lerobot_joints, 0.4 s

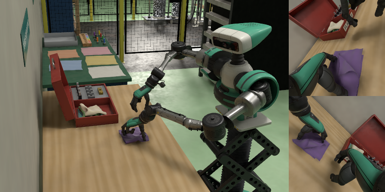R joints 104 68 -104 123 -125 58 -121, 500 -206 89, 1 0 -100, 99 13 1, 43, tips 15 18 124, 24 76 125, 6 76 125, -10 40 66, -21 39 59. L joints 77 23 -82 83 57 -49 22, 578 -45 15, 3 -4 -100, -74 67 -5, 96, tips 16 14 122, 24 -102 125, 6 -102 125, -9 -40 66, -21 -39 59. Torso joints 231. Base. Camera 961 1474 951, -25 -88 -41, -96 26 2
{"right_j1.pos": 104.0, "right_j2.pos": 68.0, "right_j3.pos": -104.5, "right_j4.pos": 122.7, "right_j5.pos": -124.7, "right_j6.pos": 58.1, "right_j7.pos": -121.2, "right_grip.pos": 45, "right_thumb_x.pos": 14.8, "right_thumb_y.pos": 17.6, "right_thumb_z.pos": 124.3, "right_index_x.pos": 23.8, "right_index_y.pos": 75.9, "right_index_z.pos": 125.3, "right_middle_x.pos": 6.1, "right_middle_y.pos": 76.3, "right_middle_z.pos": 125.2, "right_ring_x.pos": -9.9, "right_ring_y.pos": 40.2, "right_ring_z.pos": 65.7, "right_little_x.pos": -21.5, "right_little_y.pos": 38.9, "right_little_z.pos": 59.2, "left_j1.pos": 76.8, "left_j2.pos": 23.5, "left_j3.pos": -82.0, "left_j4.pos": 83.3, "left_j5.pos": 57.2, "left_j6.pos": -49.0, "left_j7.pos": 22.2, "left_grip.pos": 100, "left_thumb_x.pos": 15.5, "left_thumb_y.pos": 14.0, "left_thumb_z.pos": 121.6, "left_index_x.pos": 23.5, "left_index_y.pos": -102.5, "left_index_z.pos": 125.4, "left_middle_x.pos": 6.5, "left_middle_y.pos": -101.9, "left_middle_z.pos": 125.2, "left_ring_x.pos": -9.5, "left_ring_y.pos": -39.9, "left_ring_z.pos": 65.7, "left_little_x.pos": -21.1, "left_little_y.pos": -38.7, "left_little_z.pos": 59.1, "t1.pos": 230.6, "forward.pos": 0.0, "left.pos": 0.0, "turn_left.pos": 0.0}

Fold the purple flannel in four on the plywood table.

{"right_j1.pos": 104.0, "right_j2.pos": 67.9, "right_j3.pos": -104.5, "right_j4.pos": 122.5, "right_j5.pos": -124.6, "right_j6.pos": 58.1, "right_j7.pos": -121.3, "right_grip.pos": 45, "right_thumb_x.pos": 14.9, "right_thumb_y.pos": 17.4, "right_thumb_z.pos": 124.3, "right_index_x.pos": 23.8, "right_index_y.pos": 75.7, "right_index_z.pos": 125.2, "right_middle_x.pos": 6.0, "right_middle_y.pos": 75.9, "right_middle_z.pos": 125.2, "right_ring_x.pos": -10.1, "right_ring_y.pos": 40.3, "right_ring_z.pos": 65.0, "right_little_x.pos": -21.1, "right_little_y.pos": 39.0, "right_little_z.pos": 58.4, "left_j1.pos": 76.8, "left_j2.pos": 22.1, "left_j3.pos": -82.0, "left_j4.pos": 81.3, "left_j5.pos": 57.3, "left_j6.pos": -48.4, "left_j7.pos": 21.4, "left_grip.pos": 96, "left_thumb_x.pos": 16.5, "left_thumb_y.pos": 5.3, "left_thumb_z.pos": 123.7, "left_index_x.pos": 23.7, "left_index_y.pos": -102.2, "left_index_z.pos": 124.9, "left_middle_x.pos": 6.5, "left_middle_y.pos": -102.9, "left_middle_z.pos": 125.2, "left_ring_x.pos": -9.6, "left_ring_y.pos": -40.5, "left_ring_z.pos": 65.2, "left_little_x.pos": -20.9, "left_little_y.pos": -38.7, "left_little_z.pos": 59.2, "t1.pos": 230.5, "forward.pos": 0.0, "left.pos": 0.0, "turn_left.pos": 0.0}
